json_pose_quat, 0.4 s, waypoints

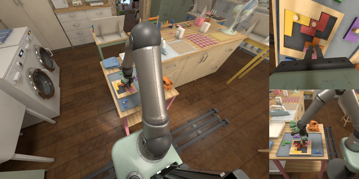R 506 -51 34, 0 0 -100, 38 -92 0, 13. Camera 0 120 683, 55 -25 -79, -41 -91 0
{"arm": {"position": [0.506, -0.051, 0.034], "rotation": [0.000, -0.981, -0.196, 0.000], "gripper": 0.013}}

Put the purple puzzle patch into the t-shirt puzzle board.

{"arm": {"position": [0.506, -0.051, 0.039], "gripper": 0.022}}
